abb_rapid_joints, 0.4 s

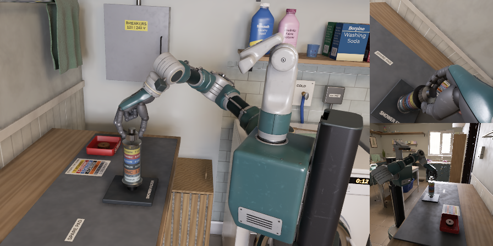R joints 107 34 -72 115 85 -87 55, 455 24 214, -1 0 -100, 88 48 -1, 31, tips 17 23 124, 24 70 126, 7 69 125, -10 42 56, -22 41 51. Torso joints 591. Base. Camera -74 754 580, 41 -84 -34, -89 -45 5
MoveAbsJ [107.1,33.9,-71.8,114.8,85.1,-87.1,54.7], vmax, fine, tool0;
g_MoveTo 31.0;
Set_thumb [16.7,23.3,124.4];
Set_index [24.4,69.6,125.7];
Set_middle [6.7,69.0,125.0];
Set_ring [-10.0,42.4,56.2];
Set_little [-21.8,41.3,51.0];
Set_torso [591.0];
Set_base [0.0,0.0,0.0];

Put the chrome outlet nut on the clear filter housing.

MoveAbsJ [106.3,34.0,-72.2,115.7,84.2,-86.6,55.2], vmax, fine, tool0;
g_MoveTo 16.2;
Set_thumb [18.4,40.4,120.4];
Set_index [23.0,59.9,123.5];
Set_middle [6.4,61.9,122.8];
Set_ring [-10.2,42.6,56.0];
Set_little [-21.4,41.3,50.9];
Set_base [0.1,0.1,0.0];
